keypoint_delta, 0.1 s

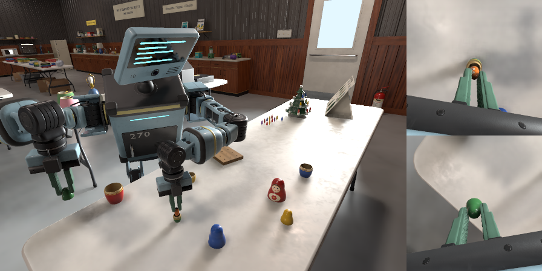R -389 370 515, 0 100 0, 94 0 33, 21. L -109 537 628, 0 100 -1, 94 0 33, 11. Base. Camera 598, -1 39 92, 100 3 0

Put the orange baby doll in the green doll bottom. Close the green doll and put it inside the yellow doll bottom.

R500500500519500506481500493 L500514501488500496509500503 B500500500
